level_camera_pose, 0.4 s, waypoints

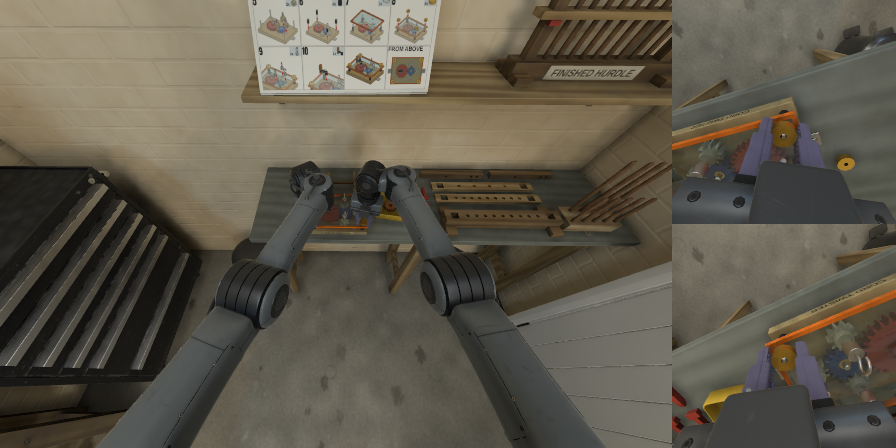R 97 641 445, 0 100 0, -97 0 26, 26. L -81 641 447, 0 100 0, -88 0 48, 26. Base. Head 0 56. Camera 708, 0 83 56, 100 0 0
R524660361500600500403500526026 L480660362500600500412500548026 B500500500 E500500

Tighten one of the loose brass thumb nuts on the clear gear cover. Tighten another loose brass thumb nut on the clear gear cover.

R524661361500600500467500594015 L480660362500600500489500599015
